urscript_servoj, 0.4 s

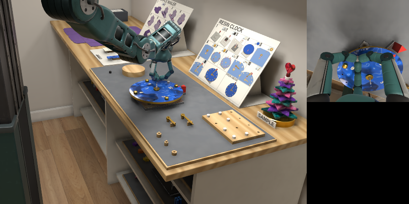R joints -50 50 48 35 -77 120, 403 488 898, -1 0 -100, 33 -95 -1, 7, tips 0 -12 136, 9 5 136, -10 6 136. Torso joints 688. Base. Camera 117 -837 1467, 18 88 -45, 98 -18 4
servoj([-0.8786, 0.8642, 0.8427, 0.6091, -1.3442, 2.0928])
rq_move(244)
set_thumb([0.000, -0.012, 0.136])
set_index([0.009, 0.005, 0.136])
set_middle([-0.010, 0.006, 0.136])
set_torso([0.688])
set_base([0.000, 0.000, 0.0000])

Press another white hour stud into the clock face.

servoj([-0.8787, 0.8545, 0.8505, 0.6076, -1.3364, 2.0875])
rq_move(255)
set_thumb([0.000, -0.004, 0.131])
set_index([0.000, 0.000, 0.128])
set_middle([-0.001, -0.002, 0.128])
set_base([0.000, 0.000, -0.0001])
